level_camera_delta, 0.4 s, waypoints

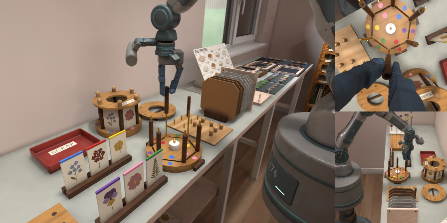R -6 277 753, 0 100 -1, -99 -1 -15, 15. Base. Camera 496, 1 43 90, 100 -2 0

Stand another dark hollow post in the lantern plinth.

R500584500500500500486 B500500500
